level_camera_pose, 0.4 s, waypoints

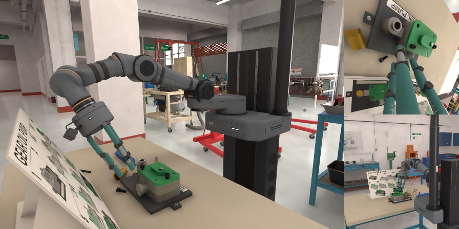R -140 260 558, 53 84 -10, 83 -48 29, 39. Base. Camera 1139, -1 19 98, 100 3 0
R465565390553584490583452529039 B500500500

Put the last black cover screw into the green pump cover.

R456570387542590491568476569039
